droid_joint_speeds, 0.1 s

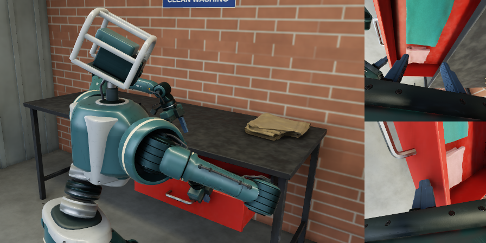R joints 64 40 -99 132 24 -77 -11, 374 -71 729, 53 21 -82, 77 30 57, 0. L joints 126 60 -120 124 -80 59 -11, 424 183 915, 28 -30 -91, 92 35 17, 65. Torso joints 271. Base. Camera -364 -915 1377, 56 78 -29, 81 -58 3

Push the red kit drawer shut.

[0.01, -0.08, 0.04, -0.16, -0.02, 0.08, -0.04, 1.00, 0.00, 0.00, 0.00, 0.00, 0.00, 0.00, 0.00, 0.41, 0.000, 0.000, 0.000, 0.00]
